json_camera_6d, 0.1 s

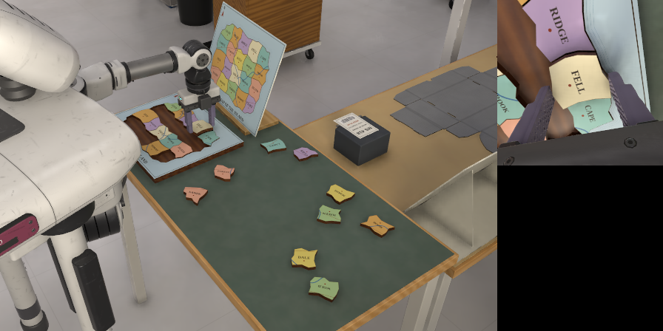R -138 -118 1650, 0 78 62, 86 -32 40, 60. Base. Camera 973, -1 -78 -62
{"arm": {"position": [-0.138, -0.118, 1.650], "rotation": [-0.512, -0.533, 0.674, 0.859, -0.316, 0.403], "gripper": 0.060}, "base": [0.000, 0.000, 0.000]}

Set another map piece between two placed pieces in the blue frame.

{"arm": {"position": [-0.138, -0.114, 1.654], "rotation": [-0.518, -0.531, 0.671, 0.855, -0.320, 0.408], "gripper": 0.051}, "base": [0.000, 0.000, 0.000]}
